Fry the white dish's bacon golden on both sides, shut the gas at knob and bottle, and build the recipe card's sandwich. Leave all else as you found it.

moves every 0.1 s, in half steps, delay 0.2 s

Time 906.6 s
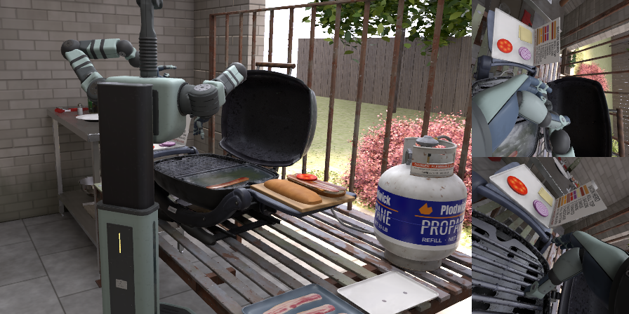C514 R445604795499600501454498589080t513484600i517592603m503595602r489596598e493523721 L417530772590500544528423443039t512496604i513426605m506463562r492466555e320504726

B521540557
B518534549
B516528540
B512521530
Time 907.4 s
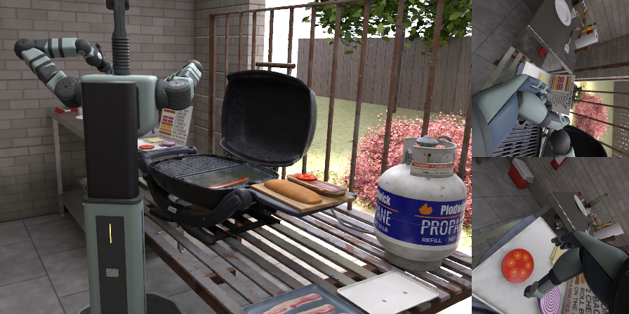C514 R388604817499600501434498575080t513484600i517593603m503595602r489596598e453523756 L366529788576500564541423451039t512496604i513426605m506463562r492466555e284504720

hold
hold
hold
hold
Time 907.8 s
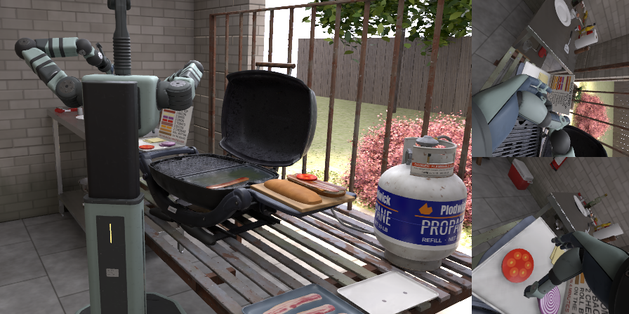C514 R389604816499600501434498575080t513484600i517593603m503595602r489596598e453524756 L368529788577500564541423451039t512496604i513426605m506463562r492466555e284504720

hold
hold
hold
R504498497
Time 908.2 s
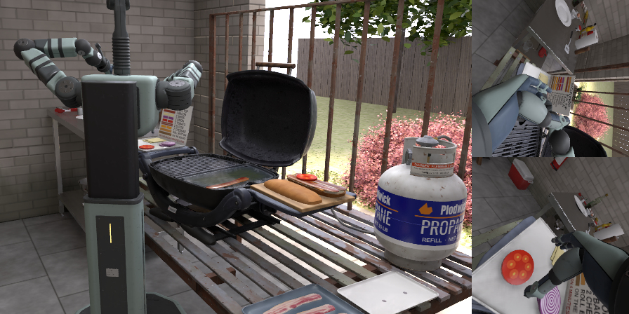C514 R388604817499600501434498575080t513484600i517593603m503595602r489596598e453524756 L367529788576500564541423451039t512496604i513426605m506463562r492466555e284504720

Ri501502498
R502502498t500501501i501500500m500498501r500499501
R501518494500508500500t500502501i500498500m500499500r500498502
R500536490500516500500i500500499m500498501
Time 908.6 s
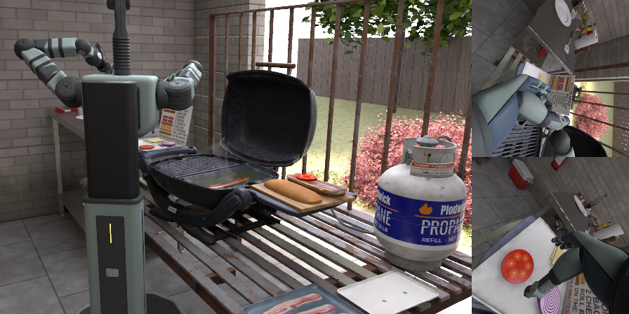C514 R388605817499600501435498576080t513484600i518592603m503595603r489596599e453524756 L367529788576500564541423451039t512496604i513426605m506463562r492466555e284504720

R498554488500520500500r500498501
R498564486500522500500
R500558490500516500500
R501542494500508500500
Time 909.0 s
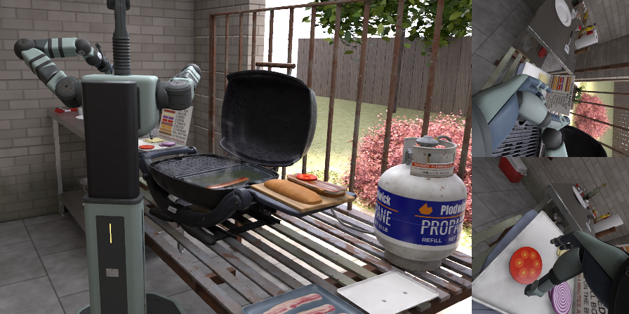C514 R388615815499600501445498584080t513486601i517589604m503593603r489594600e450529758 L367529788576500564541423451039t512496604i513426605m506463562r492466555e284505720

R502530498
R504524497
R502514498
hold
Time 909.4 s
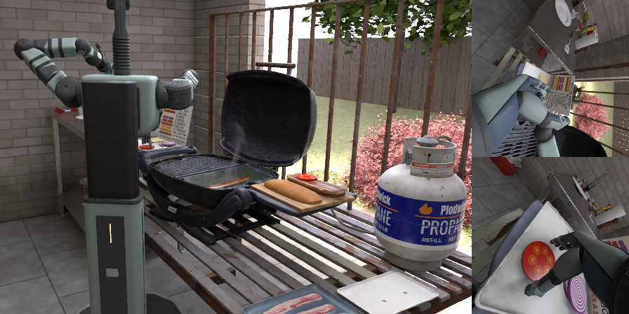C514 R388623814499600501448499586080t513486601i517589604m503593603r489593600e448535759 L367529788576500564541423451039t512496604i513426605m506463562r492466555e284504720

R502498498
hold
hold
L504498497
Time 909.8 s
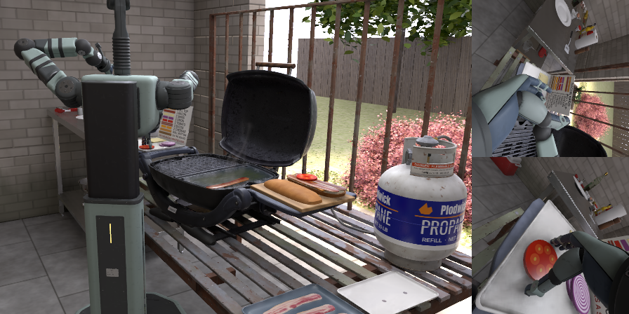C514 R388624814499600501448499586080t513486601i517589604m503593603r489593600e448535759 L367529788576500564541423451039t512496604i513426605m506463562r492466555e284504720

hold
R504498497
hold
hold
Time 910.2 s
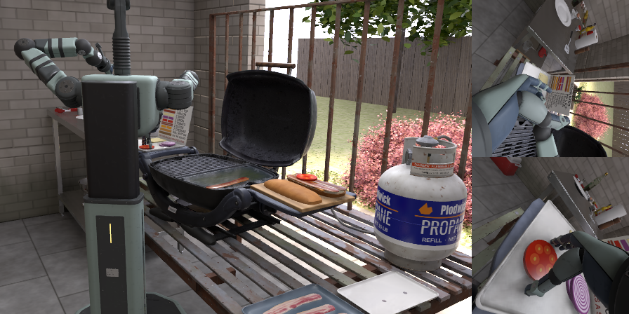C514 R388624814499600501448499586080t513486601i517589604m503593603r489593600e448535759 L367529788576500564541423451039t512496604i513426605m506463562r492466555e284504720

hold
Rt500502502i500496502m500497502r500497502
Rt500503502i500495501m500495502r500495502
Rt500504502i500495501
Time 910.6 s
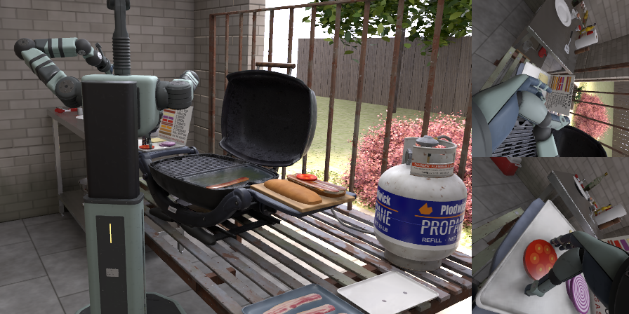C514 R388624814499600501448499586080t513486602i517588605m503592604r489592601e448535759 L367529788576500564541423451039t512496604i513426605m506463562r492466555e284504720

Rt500506502i500495500m500495500r500495501
Ri500495500m500495500r500495500
Ri500495500m500495500r500495500
Rt500499500i500499500m500494500r500496500
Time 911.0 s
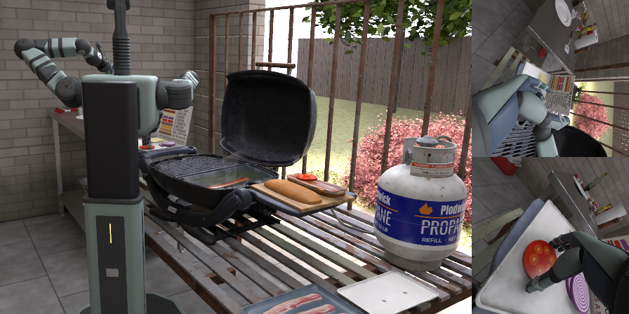C514 R388624814499600501448499586080t513491604i517582605m503586605r490587602e448535759 L367529788576500564541423451039t512496604i513426605m506463562r492466555e284504720

Rt500497499m500494500r500495500
Ri500501500m500495500r500495500
Rm500494500r500495500
Rm500495500r500495500
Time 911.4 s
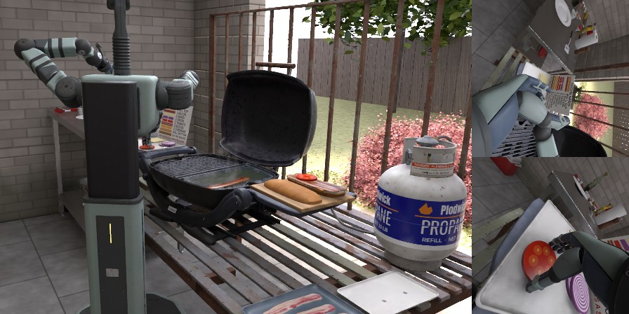C514 R388624814499600501448499586079t513489603i517581605m503579605r490580602e448535759 L367529788576500564541423451039t512496604i513426605m506463562r492466555e284504720

Rm500495500r500495500
Rt500503501i500498500m500500501r500496500
Rt500508502i500495501m500499500r500497500
hold
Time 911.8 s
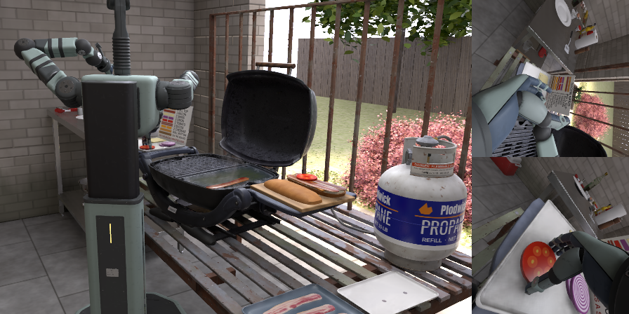C514 R388624814499600501448499586078t513488603i517580605m503577605r490575602e448535759 L367529788576500564541423451039t512496604i513426605m506463562r492466555e284504720

Rt500509503i500494501m500495500
Ri500494500m500494500r500496500
hold
Ri500496500
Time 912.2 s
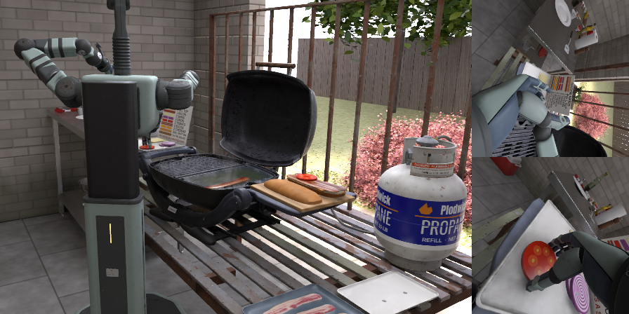C514 R388624814499600501448499586073t513491604i517578606m503576605r490573602e448535759 L367529788576500564541423451039t512496604i513426605m506463562r492466555e284504720

R502494498
R502486498
R502472498
R502460498
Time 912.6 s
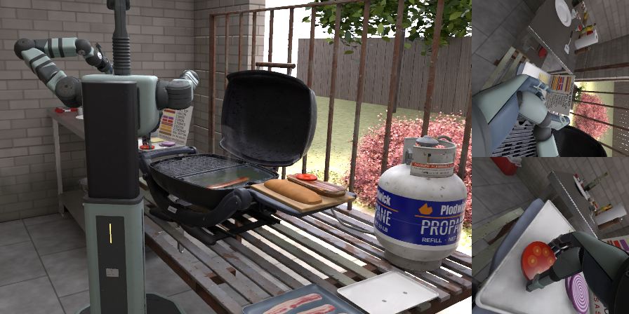C514 R388623814499600501448499585072t513491604i517576606m503575606r490570602e448534759 L367529788576500564541423451039t512496604i513426605m506463562r492466555e284504720

R507448495502502500500
R517440491502506500500e523464490
R537444480500514500500
R569464464498526500500
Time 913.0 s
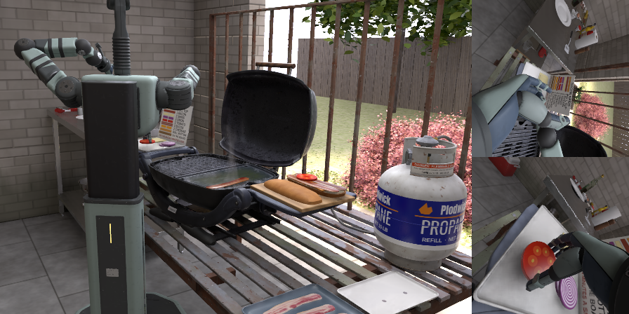C514 R390611813499600502451498587071t513492604i517576606m503575606r490570602e451527757 L367529788577500564541423451039t512496604i513426605m506463562r492466555e284504720

R588478455498534500500
R593484452498536500500
R593484450500536498500
R593484450500536498500e554478473
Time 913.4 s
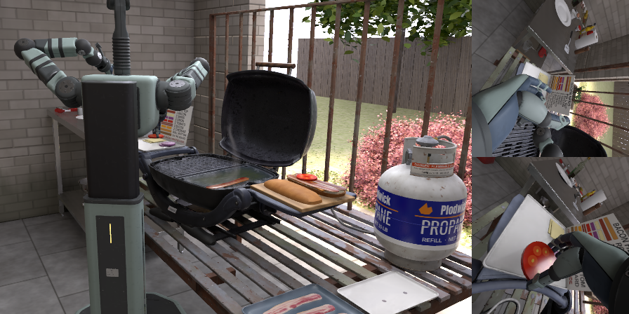C514 R409606804499600501474499597071t513492604i517576606m503575606r490570602e464519753 L368529788577500564541423451039t512496604i513426605m506463562r492466555e284504720

R591484450498536500500t499506501e552480471
R589484453498536500500e546482472
R578486458498532498500e538482473
R559490468498524498500
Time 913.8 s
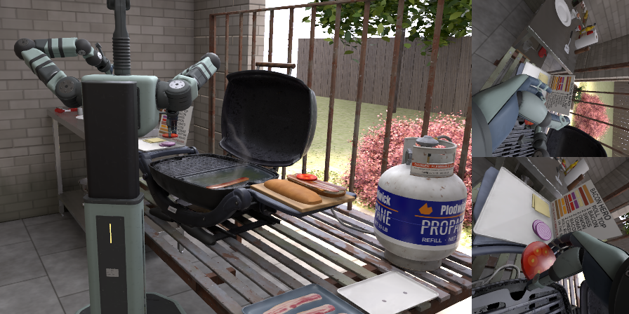C514 R428603793500600501501499600071t512492604i517576606m503575606r490570602e475514746 L367529788577500564541423451039t512496604i513426605m506463562r492466555e284504720

R537494480500514498500
R515496491
R503498495500502500500
R500498498
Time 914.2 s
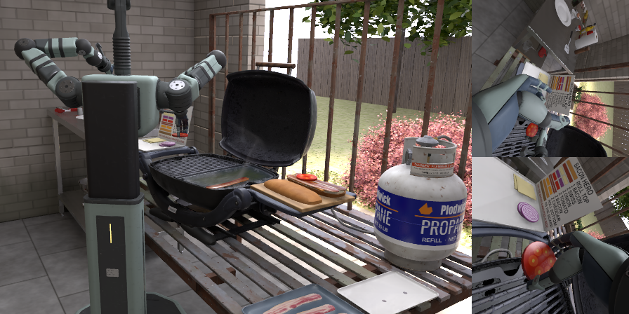C514 R435602790500600500510499600070t512492604i517576606m503575606r490570602e479512743 L368529788576500564541423451039t512496604i513426605m506463562r492466555e284504720

hold
hold
hold
R500500498
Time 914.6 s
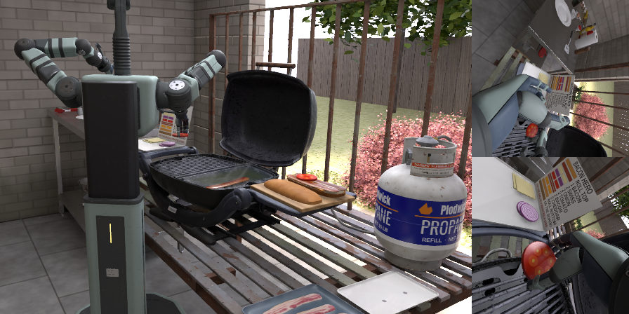C514 R435602790500600500510500599070t512492604i517576606m503575606r490570602e479512743 L367529788576500564541423451039t512496604i513426605m506463562r492466555e284504720

R498500498
hold
hold
hold
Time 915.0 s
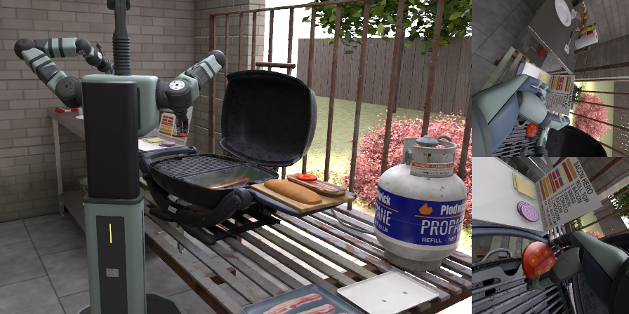C514 R434602790500600500510500599070t512492604i517576606m503575606r490570602e479512743 L367529788576500564541423451039t512496604i513426605m506463562r492466555e284504720

B499498497
B496492490
B492484481
B488476470
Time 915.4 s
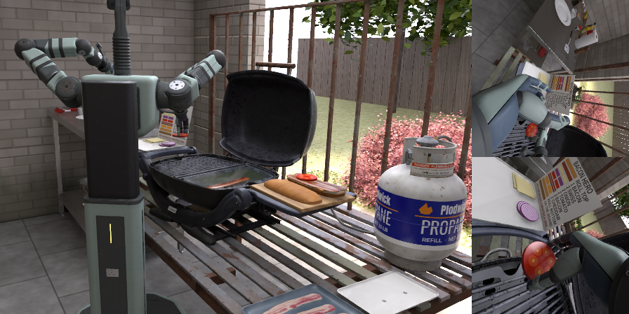C514 R436602789501600500512500599070t512492604i517576606m503575606r490570602e481512741 L369530788577500563540423451039t512496604i513426605m506463562r492466555e286504721

B483468460
R509498494 B479461450
B476456443
B473451437
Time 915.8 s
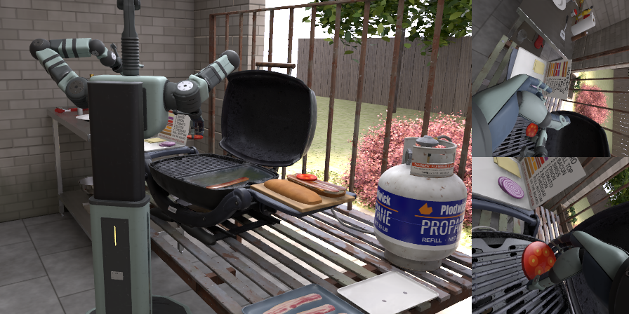C514 R468602772500600500525500597070t512492604i517576606m503575606r490570602e502512722 L402529780585500552533423445039t512496604i513426605m506463562r492466555e306504725

B470446431
B468443426
B466442424
B466441423
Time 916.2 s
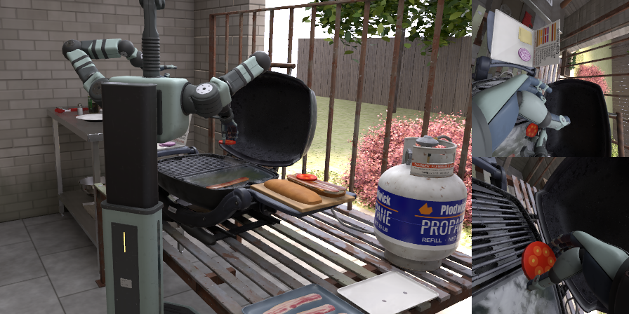C514 R510602738500600500545500589070t512492604i517576606m503575606r490570602e532512684 L447529760594500533521423440039t512496604i513426605m506463562r492466555e340504727

B466440422
B467442424
Rt501505501i500497500 B468444427
B470447432
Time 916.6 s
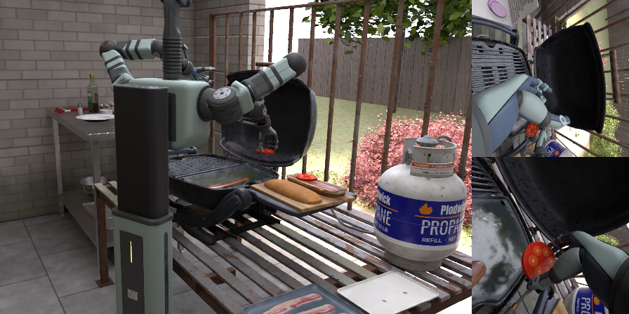C514 R544602697500600500562500578070t512492604i517576606m503575606r490570602e555512634 L486529732599500513508423436039t512496604i513426605m506463562r492466555e379504720

B473451437
B476457444
B480464452
B484470461
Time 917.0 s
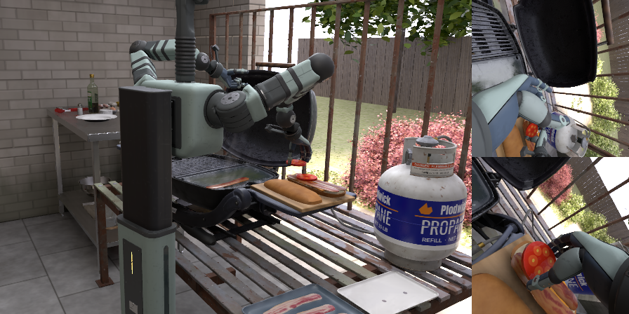C514 R568602649500600500578500563070t513492604i517576605m503574606r490570602e565512589 L520529694600500492495423436039t512496604i513426605m506463562r492466555e409504708

B488477471
B492485481
B497493491
hold
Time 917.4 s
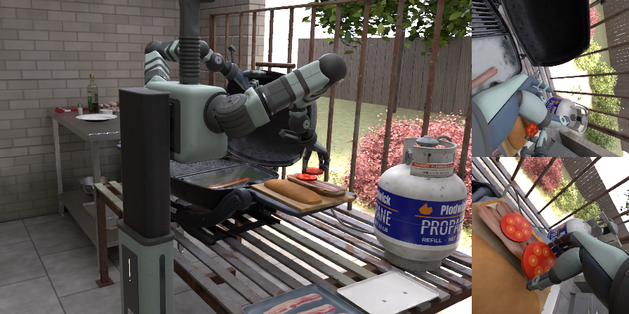C514 R574602631500600500582500557070t513492604i517576605m503574606r490570602e567512567 L529529680599500484490423437039t512496604i513426605m506463562r492466555e423505700

hold
hold
Rt499506502
hold
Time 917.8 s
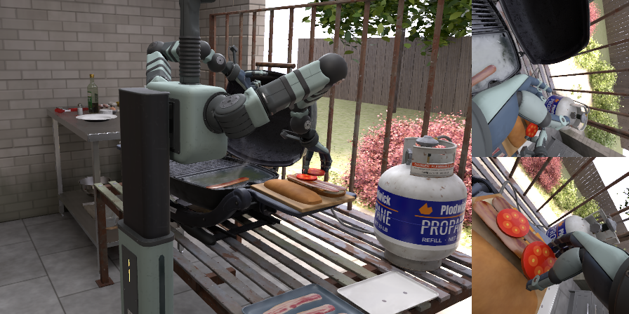C514 R574602631500600500582500557070t513492604i517576605m503574606r490570602e567512566 L529530681599500484489423437039t512496604i513426605m506463562r492466555e423505700

Rt499507502i500496500m501495499r500499500
hold
hold
hold
